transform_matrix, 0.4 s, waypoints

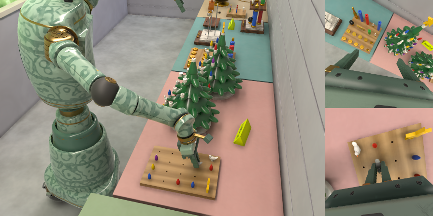R 579 -491 38, 30 -9 -95, -31 -95 -1, 13. L 599 278 404, 50 -4 -87, -6 -100 1, 110. Base. Camera 399 -1304 901, 5 81 -59, 100 -6 -1
right matrix: 0.904 -0.307 0.296 0.579 -0.295 -0.952 -0.086 -0.491 0.308 -0.010 -0.951 0.038; gripper: 0.013
left matrix: 0.865 -0.061 0.498 0.599 -0.049 -0.998 -0.037 0.278 0.499 0.008 -0.867 0.404; gripper: 0.110
base: 0.000 0.000 0.000

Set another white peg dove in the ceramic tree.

right matrix: 0.927 -0.216 0.305 0.563 -0.208 -0.976 -0.059 -0.467 0.311 -0.008 -0.950 0.089; gripper: 0.007
left matrix: 0.865 -0.061 0.498 0.599 -0.049 -0.998 -0.038 0.278 0.499 0.008 -0.866 0.404
